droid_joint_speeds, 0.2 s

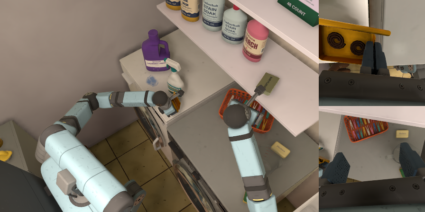R joints 81 28 -49 99 -129 97 42, 687 -163 420, 68 13 -72, 19 -98 0, 94. L joints 50 39 -56 104 -128 86 32, 620 210 61, 30 -12 -95, -35 -94 0, 2. Torso joints 288. Camera 172 -400 1275, 29 47 -83, 75 -65 -11

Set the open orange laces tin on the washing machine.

[0.00, 0.00, 0.00, 0.00, 0.00, 0.00, 0.00, 0.00, -0.05, 0.04, 0.06, -0.12, -0.14, 0.02, 0.40, 1.00, 0.000]
